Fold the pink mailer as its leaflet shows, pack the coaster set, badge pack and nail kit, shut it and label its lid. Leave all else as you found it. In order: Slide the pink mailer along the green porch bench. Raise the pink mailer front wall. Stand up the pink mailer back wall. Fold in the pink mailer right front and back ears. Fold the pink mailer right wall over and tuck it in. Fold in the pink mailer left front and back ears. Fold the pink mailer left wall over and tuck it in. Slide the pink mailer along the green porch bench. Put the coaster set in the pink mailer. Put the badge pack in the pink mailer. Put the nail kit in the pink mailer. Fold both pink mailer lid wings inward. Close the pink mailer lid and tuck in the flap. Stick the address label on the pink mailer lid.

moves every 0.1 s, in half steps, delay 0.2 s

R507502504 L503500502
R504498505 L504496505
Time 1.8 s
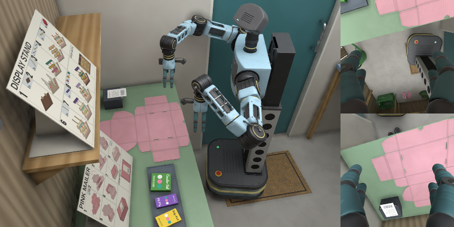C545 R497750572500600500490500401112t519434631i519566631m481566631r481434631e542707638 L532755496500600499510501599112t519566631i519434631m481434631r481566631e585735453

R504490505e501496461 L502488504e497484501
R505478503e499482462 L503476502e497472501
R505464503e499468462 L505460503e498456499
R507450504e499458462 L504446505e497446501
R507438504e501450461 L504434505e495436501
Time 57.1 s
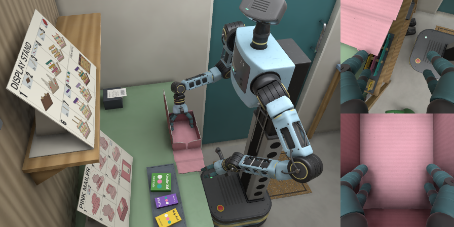C545 R512806533507589455401500486096t519444631i519556631m481557631r481444631e579750593 L550811461466584542587512548096t519556631i519444631m481444631r481556631e617718403

Rm500495502r500503502 L495526535
L495482535501498503500
L493442538500496504500
L493420547499496506500
Rm500495501 L486416557498496508500
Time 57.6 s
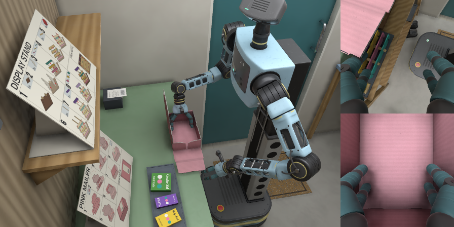C545 R512806533507589455401500486096t519444631i519556631m481557631r481443631e579750593 L550817465462582543585512552097t519556631i519443631m481444631r481556631e620724409

L478420564497498510500i500502500
L470432557497504510500i500503501
Rm500494501r500504501 L466446540496518507500
L464460520493532503500
L464472506490542501500i500501500
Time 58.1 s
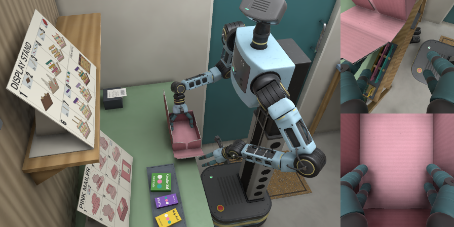C545 R512806533507589454401500486096t519444631i519556631m481557631r481443631e579750593 L546802475457580541583518553096t519556631i519444631m481444631r481556631e627725413

L462476498491548499500
L461478495491550499500
Rm500493502r500505502 L460478497491550499500
L456476504491546499500i500498499
L460480508494538499500
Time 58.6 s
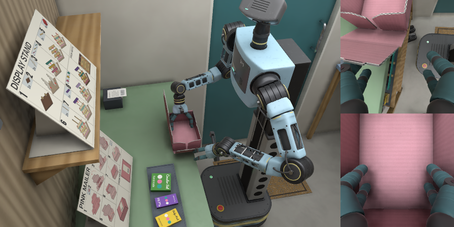C545 R512806533507589455401500486096t519444631i519556631m481557630r481443631e579750593 L539796476469583547594521525094t519556631i519446632m481444631r481556631e613724406

L473486509497524498500i500497499
Rm500493503r500506502
Li500497500
Li500496500
Rm500492502
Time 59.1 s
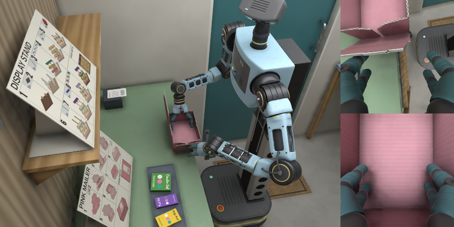C545 R512806533507589455401500486096t519444631i519556631m481557631r481443631e579750593 L533792476479584550598521505094t519556631i519446631m481444631r481556631e602725404

Rr500506502 L496500507498502499500
L474492517498508499500i500497499
L448482532498514496500
Rm500491502 L432478547499516495500
L427480559498514492500
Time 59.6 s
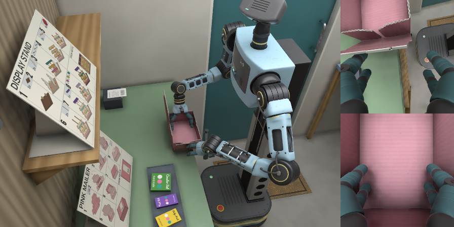C545 R512806533506589455401500486096t519444631i519556631m481557631r481443631e579750593 L531792477481585550598521503096t519556631i519443631m481444631r481556631e601726405

L433486567498506487500i500499500
Rr500507502 L446496570498496485500
L462506566501482487500
L479516558500470493500
Rm500491501r500508502 L494522545496464500500i500499500
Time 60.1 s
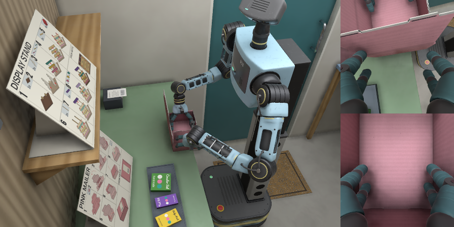C545 R512806533506589455401500486096t519444631i519556631m481557631r481443631e579750593 L518789488490586550599513498097t519556631i519443631m481444631r481556631e586736415

L501522533489462507500i500499500
L506520525477464514500i500501500
Rm500490502 L507518519470466519500
Rr500508502 L507516511461470521500t501497501
L505514503459474522500t500497501i500501500
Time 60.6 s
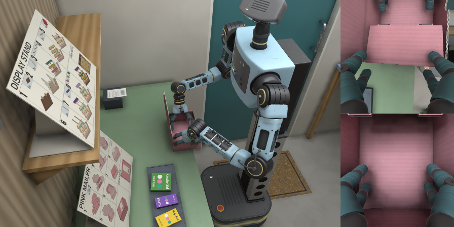C545 R512806533507589455401500485096t519444631i519556631m481557630r481443631e579750593 L516791494478589540597515520099t519558630i519443631m481444631r481556631e585741423

L505520503457476521500
Rm500489502r500508502 L504524505456476522500t499497501
L504526505457478525500t499497501
Rm500489503 L506526506458478526500
Rm500489503r500509503 L506524506458482523500t498498501
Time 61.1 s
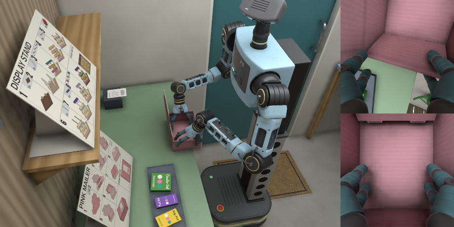C545 R512806533507589454401500485096t519444631i519556631m481557630r481443631e579750593 L517794495461592510589534529096t520556631i519444631m481444631r481556631e587746431

Rm500488503 L505520503456484518500
L503510502455488508500
L501508498453490497500r500501500e463506545
Rr500509502 L499504495452492487500t496499500
L497498493452492483500t493499500
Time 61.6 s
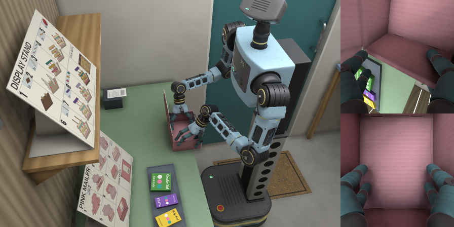C545 R512806533507589455401500485096t519444631i519556631m481557631r481444631e579750593 L517796495452586482582551526095t523555631i519444631m481444631r481554632e586750442

Rm500487503 L497498493460492485500r500504499
L499498495474494489500t492500501
Rr500510502 L502506497490498485500
Rm500487502 L504514498504502479500t496499500
L505520496509504473500
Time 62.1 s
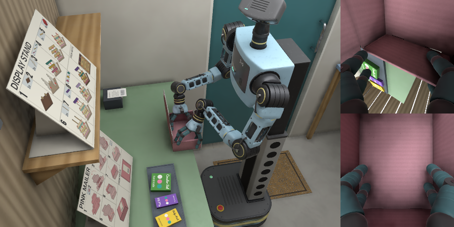C545 R512806533506589454401500486096t519444631i519556631m481556631r481443631e579751593 L517795494460583462586549517096t519556631i519444631m481444631r481557631e580750451

Rr500511502 L505522496512504472500t496501499
L505520496509502477500t496503499
Lt497504499i500505502
Li500508503r500501499
Lt498505499i500511504
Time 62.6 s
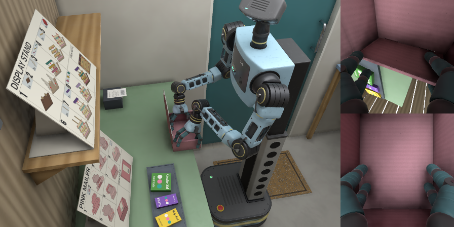C545 R512806533507589454401500485096t519444631i519556631m481557631r481443631e579750592 L518797494470590469591536518100t516553632i519437629m481444631r481556631e579750451

Rr500511503 Li500512504
Rm500485503 Lt499506498i500514504
R504520505 L496514491t499510498i500511505m500497500r500506499
R505516503 L488512486500500493500t499510498i500512505r500507499
R505514503 L473512479501498494500m500497500
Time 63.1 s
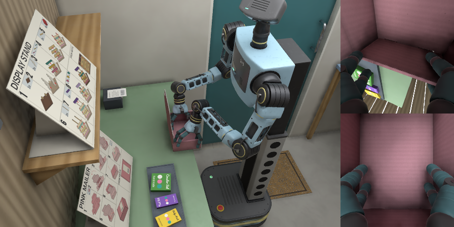C545 R512806533507589454401500485096t519444631i519556631m481557631r481443631e579750592 L518797494471591470592536518103t516556631i519437629m481444631r481556631e579750451

L463510473t500505500i500512505r500504500
Rm500485502 L455510466501496494500t501501500
R501516503 L448512462501494494500r500499501
Rm500490501r500505501 L445512460503492495500t502495502i500502500m500505501r500492502
Rm500493500r500503500 L443514459t502490503i500504500m500512502r500484503
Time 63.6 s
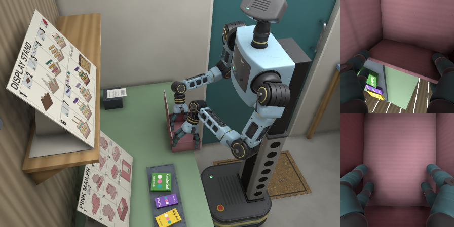C545 R512805533507588454401500486096t519444631i519556631m481551632r481450633e579751592 L513796492469591472592536517101t516565630i519448633m481440631r481564630e577749450

Rm500496500r500500499 L442516458501490494500t502485503i500507500m500518502r500478503
Rm500498500r500499500 L442516453501490494500t501499499i500477497m500494498r500502499
Rm500499501r500497500 L441518450i500466496m500486497
Rm500501501r500496500 L442520446501488494500t500506499i500455496m500479496r500512498
Rm500502500r500493499 L435518444i500447493m500481496e464484485
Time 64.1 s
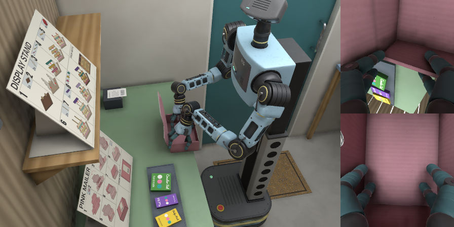C545 R512805532507589454401500486096t519444631i519556631m481549632r481452632e578751592 L504794489468592475591537517066t519555632i519473631m481454633r481550633e573748449

Rm500502500r500491498 L435518444500488496500i500439490m500484496e464482485
R497504505498498499500m500502500r500489498 L510502518498504499500t498498501i500442486m500494498e505502496
Rt500495500m500503500r500488498 Lt495488505i500467484m500503501
R501502505m500504500r500489498 L540498531t494484506i500485491m500506502
Rt500496500m500506500r500493498 Lt496492502i500497498
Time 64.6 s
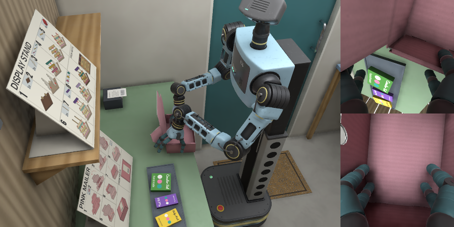C545 R511805531506590457401501488094t519446631i519556631m481550632r481447632e578751591 L497794485471593477591534523112t522566629i519422624m481434629r481559631e569746448

Rt500497499m500506499 Lt496496501i500506504
Rt500498499i500498500m500503499r500501500 Lt496499500i500512507m500502500
Rt500504500i500492501m500494500r500509502 Li500517509
Rt500509501i500485501m500486501r500517503 Lt497501499i500519508
Rt500511502i500484502m500484502r500519503 L503500502500500500500t497502499i500520508
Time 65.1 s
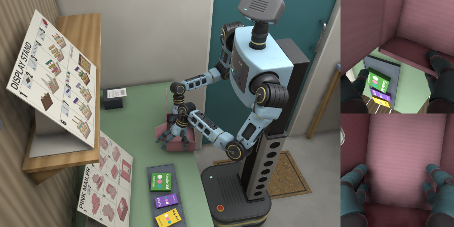C545 R511805531506589456401501487096t519443631i519555631m481554631r481440630e578751591 L500793488469593479591535522112t519555632i519418622m481440631r481559631e572748448

Rt500509501r500516501 Lt497502499i500519506
Lt498502499i500516505
Li500512503
Lt499502500
R505510503t500489498i500518497m500512498r500482497 Lt499504500i500502502m500497500r500503500
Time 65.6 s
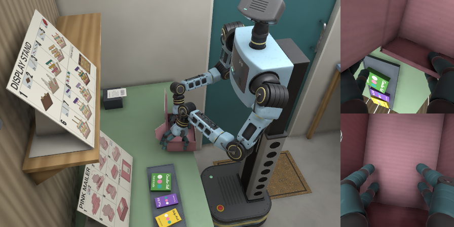C545 R511805531506589456401500487067t519455633i519539633m481546633r481459633e578751591 L500793488469593479591535523100t517558631i519442631m481441631r481559631e573748448

R505516503i500518498m500514498r500479497 Lt499505500i500499501
Rm500516497r500477496 Li500497501m500498500
Rm500516497r500484496 Lt500504499i500496500
R501500503500500500500m500514497 L501500503500500500500i500495499
Rr500496498 Lt500502499i500494499
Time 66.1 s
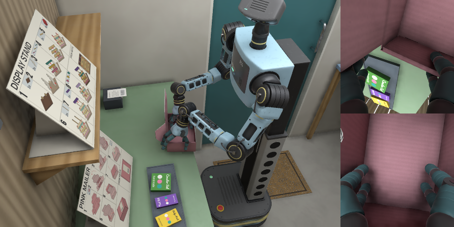C545 R511805531506589456401500487093t519445631i519554632m481553631r481440630e578751591 L500793488469593479591535523102t517562631i519444633m481438631r481562631e573748448

Rm500503499r500501500
Rm500495501r500503501 Li500495498
Rm500493502r500504502 Lt501500500i500496498
R502502504r500505502 L506500501t501499500i500496498
R501508505500502500500m500496501r500505501 L513490501496504500500
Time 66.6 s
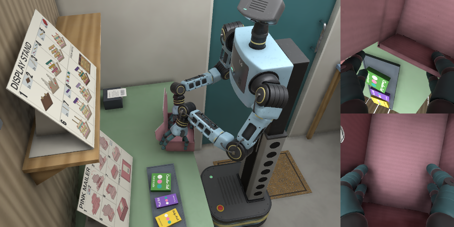C545 R511805531506590456401500487095t519445631i519556632m481561630r481436629e578751591 L500793488469593479591535524109t518564631i519439632m481438631r481562631e573748448

R499512506r500505501 L523478500494504499500
Rr500505501 L532468498
Rr500504501 L536462498497502498500t499499501
Rr500504501 L539462498500502496500i500501500
Rr500503501 L535464496503502490500
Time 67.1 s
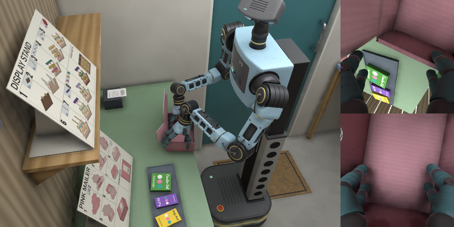C545 R511806531505590456401500487095t519445631i519556632m481557631r481443631e578751591 L503789487469593478591536522111t519563631i519436630m481438631r481562631e574748447

L531472491511502481500i500502501
R502506504m500499501 L525482489519502472500
R502506504498500499500 L522490487523502465500
Rm500498501 L519492488525504463500
L518492490523504465500
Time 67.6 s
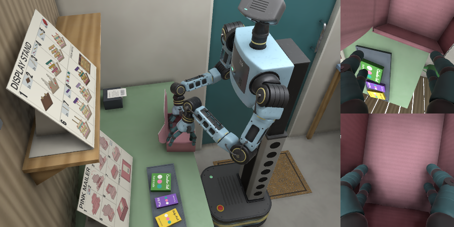C545 R511806531506590457401500488095t519445631i519556632m481557631r481444631e578751591 L510783486479597485594524523108t518562632i519438631m481438631r481562631e576748445

L515494490519502472500
L510496495513502482500
L507500500506500490500
hold
hold
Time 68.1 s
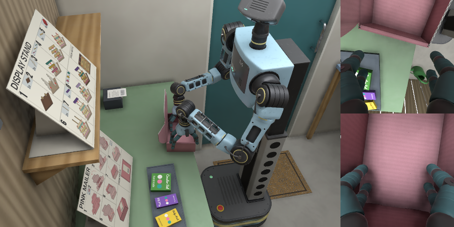C545 R511806531505590457401500488095t519445631i519556632m481557631r481444631e578751591 L513781483498600499597502522108t518562632i519438631m481438631r481562631e576748445

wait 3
Rm500497500
L502500501
hold
hold
Rm500497501
L502502504
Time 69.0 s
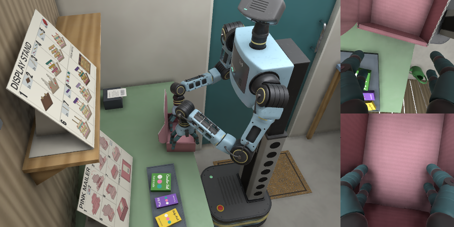C545 R511806531506590457401500488095t519445631i519556632m481556631r481444631e578751591 L513781483500600500597500523108t518562632i519438631m481438631r481562631e575748445

hold
R502508504
R502512504 L500502500500502500500
R499516502 L498502496
R486516496498498499500 L496502491500504500500
R471516490498494499500 L492504486
R450516479498490499500 L488506481498506499500
R433516471499488497500m500500501 L483506474498506499500
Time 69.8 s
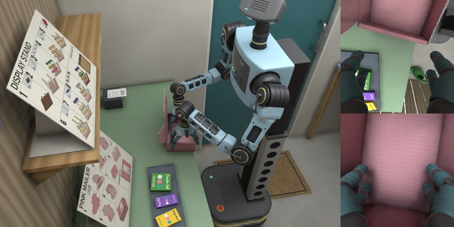C545 R510806531505590457401500488095t519445631i519556632m481554631r481442631e577751591 L513781482500600500598500521108t518562632i519438631m481438631r481562631e575748444

R425516466498488496500m500501501r500506502 L479506469500508500500
R423516465498488496500m500502501r500507502 L478506463500508500500
R423516465498488496500m500503501r500508502 L478508463500510500500
R423516465498488496500 L479508461500510500500
R423516465499488495500m500505500r500510502 L478510463500510500500
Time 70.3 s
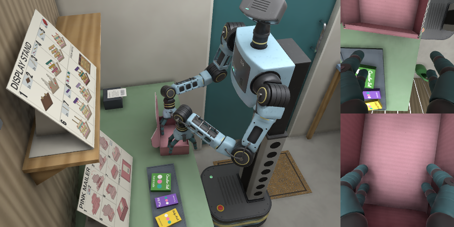C545 R497806525507590457402499480095t519445631i519556632m481552631r481440630e564750585 L510782476500600500599500517108t518562632i519438631m481438631r481562631e574747441

R426516467499488495500 L479512461498510499500
R433516468499488495500m500507500r500511503 L478514463498510499500
R445516476499490495500 L478516463500508500500
R464516485m500508499r500510502 L480518464500508500500
R483512494r500510502 L480520464500508500500
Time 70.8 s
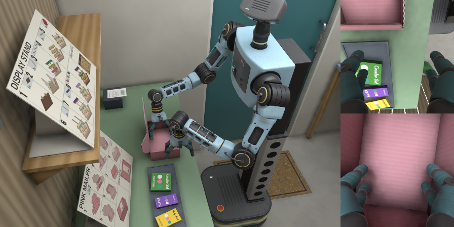C545 R482806518511590458404499473095t519445631i519556632m481552632r481442631e547745576 L506784468500600500600500510108t518562632i519438631m481438631r481562631e573745437

R495504501m500509499r500510502 L481522465500508500500
R499488506499498497500m500509499r500510502 L481522465500510500500
R501464510m500508499 L483522466499510502500
R504432512m500502499r500507501 L486520468499508502500
R512402512m500498499r500496499 L490518470499508502500
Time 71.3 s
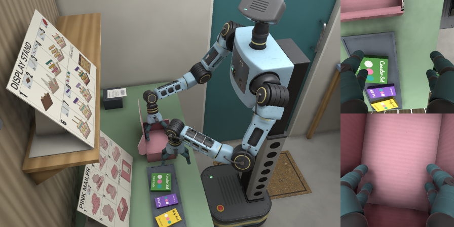C545 R478805517513590459404500471095t519445631i519556632m481560631r481449632e542742573 L501788460500600500600500504108t518562632i519438631m481438631r481562631e573743433

R514390516500498500500m500496500r500493499 L492516474
R514402532505490503500m500496500r500492498 L492514479500506500500
R514420550512482507500 L492512483
R514440569519474511500 L494510487498504499500
R514452581522470513500 L498508492
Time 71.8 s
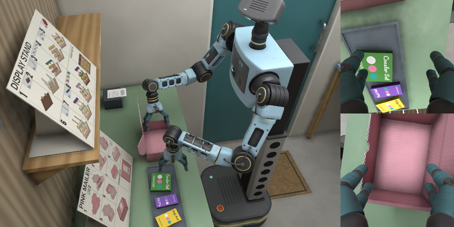C545 R479787520513591460405499468095t519445631i519556631m481557631r481446632e543743577 L499791454500600500600500499108t518562632i519438631m481438631r481562631e572742430

R515458587524466515500
R516462589526466516500
R516462589526466516500
R515464591527466517500e480472553
R515464591526466516500e474460566
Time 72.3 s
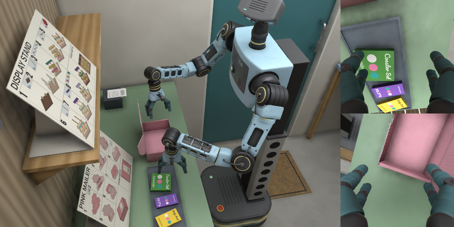C545 R482777536510597478414497448095t519445631i519556631m481556631r481444631e543742587 L498792453500600499600500497108t518562632i519438631m481438631r481562631e572742430

R515466587526466516500e472450574
R514470577521470512500e471448567 L502500504
R512478561515478509500e474454547
R509488538e476470520
R506496520506494501500
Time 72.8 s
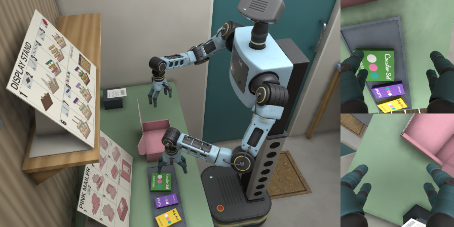C545 R484770553501600496429498430095t519445631i519556631m481556631r481444631e542735604 L498792453500600499600500497108t518562632i519438631m481438631r481562631e572742430

hold
hold
hold
hold
hold
hold
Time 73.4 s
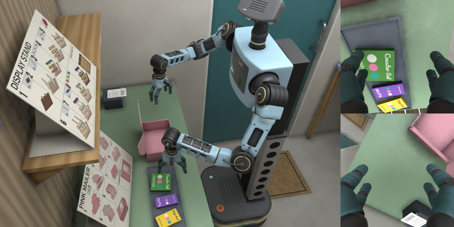C545 R484768556500600500432500427095t519445631i519556631m481556631r481444631e542731610 L498792453500600499600500498108t518562632i519438631m481438631r481562631e572742430

L503500502
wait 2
B502501500
B510506500
L503500502 B521514500
B530519500
B531519500
B523514500
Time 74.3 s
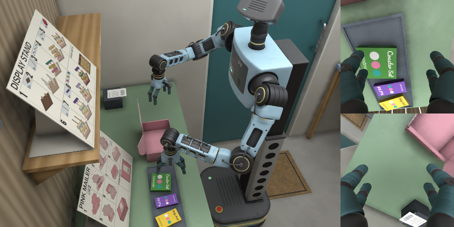C545 R482768554500600500432500427095t519445631i519556631m481556631r481444631e538731606 L495791450500600499600500497108t518562632i519438631m481438631r481562631e568742427

R508500510497500501500
hold
hold
hold
hold
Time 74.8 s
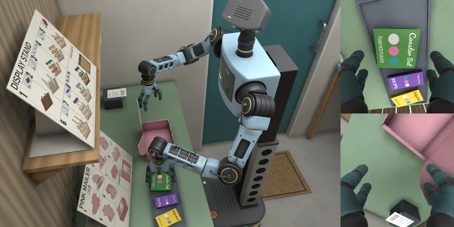C545 R471768545501600500432500427095t519445631i519556631m481556631r481444631e530731600 L485792442500600500600500498108t518562632i519438631m481438631r481562631e560742419

hold
hold
hold
hold
hold
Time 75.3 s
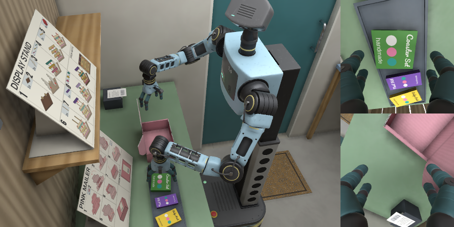C545 R471769545501600500432500427095t519445631i519556631m481556631r481444631e530731600 L485792442500600500600500498108t518562632i519438631m481438631r481562631e560742420

hold
hold
R502502501 L496514502
R505500503 L492526505
L492536505502500501500
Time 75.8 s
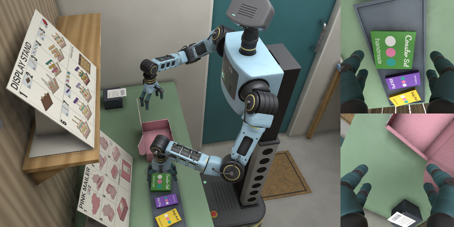C545 R472768546500600499432500427095t519445631i519556631m481556631r481444631e530731600 L486792442500600499600500497108t518562632i519438631m481438631r481562631e560742420

L493542503
L496544502
L499544502
L503542502
L503540502t500496499i500504500m500505500r500495500
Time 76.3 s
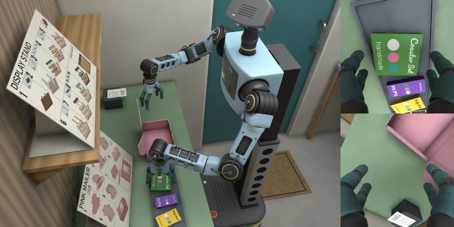C545 R472768546500600499432500427095t519445631i519556631m481556631r481444631e530731600 L484799443500600500600500498108t518562632i519438631m481438631r481562631e559742421

L503532502
L503522502t500496500i500504500m500505500
L503512502t500495500i500504500m500505500r500496500
Lt500495500i500504500m500505500r500496500
Lt500495500i500501500m500506500r500496500
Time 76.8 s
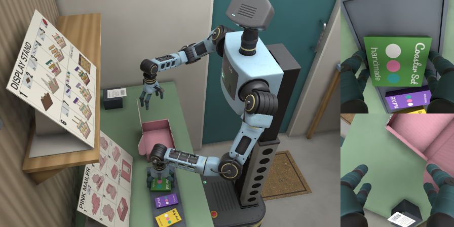C545 R472768546500600499432500427095t519445631i519556631m481556631r481444631e530731600 L484806443500600500600500498101t518558631i519441631m481442631r481558631e559743423

Lt500501500i500500501m500506500r500496500
Li500500501m500507501r500496500
Lm500507501r500501500
L503496502t500496501i500505501r500496501
L503486502t500491501i500512502m500513502r500490502
L503466502t500488501i500518502m500518501r500482501
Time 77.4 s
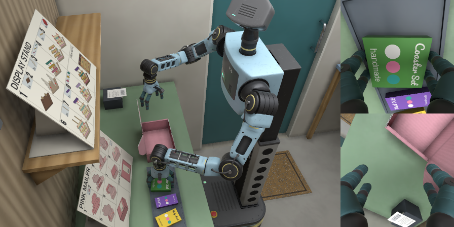C545 R473768546500600499432500427095t519445631i519556631m481556631r481444631e530731600 L484806443499600501600501498099t518556631i519441631m481446630r481555631e559743423

L503448502t500489501i500516502m500520501r500483501
L503436502
L503438502
L503454502
Lm500518501
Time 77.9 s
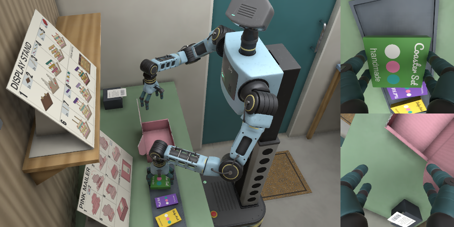C545 R472768546500600499432500427095t519445631i519556631m481556631r481444631e530731600 L484798442499600500600501498089t518551632i519447632m481448631r481552632e559742421

hold
hold
hold
R502498504500492500500t500507500i500495499m500493500r500507500e476490485 L513484524500498500500
R502494504499482502500t500513500i500489499m500487500r500513500e471480494 L523470547500494500500
R501488505499470502500t500513500m500487500r500513500 L532456578500490500500
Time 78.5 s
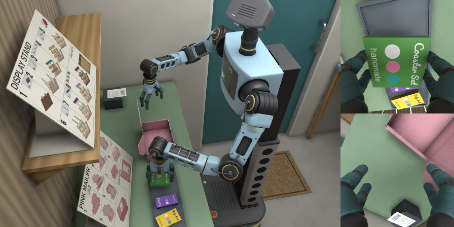C545 R472768546500600499432500427095t519445631i519556631m481556631r481444631e530731600 L484794442500600500600500498089t518551632i519447632m481448631r481552632e559742420

R502484504499460502500t500513500i500488500m500487500r500512500 L530454600498488499500
R502482504498454503500t500513500i500487500m500487500r500512500 L515466621498486499500
R501480503498450503500t500513500i500487500m500487500r500512500 L496480633498486499500
R499480502498450503500t500512500i500488500m500488500r500512500 L482492641500484500500
R499480502497450501500t500512500i500488500m500488500r500512500 L476496644500484500500
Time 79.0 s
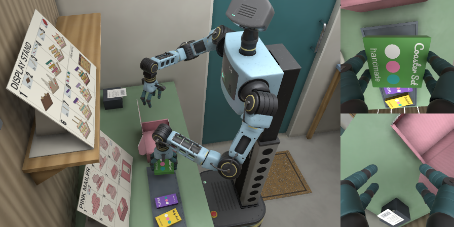C545 R472765546499600499448499414063t519462631i519542631m481540631r481459631e528727603 L488787457500600500600500504089t518551632i519447632m481448631r481552632e558744426

R499480502497450501500t500512500i500488500m500488500r500512500 L473500645502486501500
R499478502499450502500t500507500i500488500m500488500r500512500 L474502643502486501500
R499478502498450503500t500505500i500489500m500495500r500507500 L475510637
R497478501498450503500i500495500m500495500r500505500 L480522626500494500500
R497480501498450503500t500499500m500499500r500501500 L485542601
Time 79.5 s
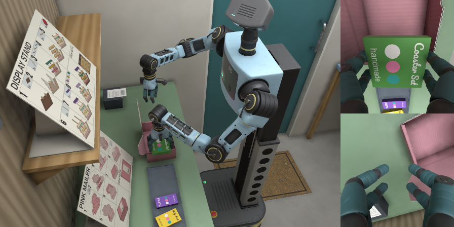C545 R471761545498600498481497402028t519480631i519524631m481523631r481477631e526723604 L483786485500600500599500515089t518551632i519447632m481448631r481552632e548743446

R496482500499450502500t500505499i500494498m500492498r500508498 L490560574e470470542
R494484499499450502500t500501500i500498500m500498500r500502500 L495578546501500503500e474476519
R492486498499450502500t500505499i500493498m500493498r500507498 L499588525e479480511
R493486496498450503500t500499501i500501501m500501501r500499501 L500580512e481482505
R494488499496450502500 L501566505e482484503
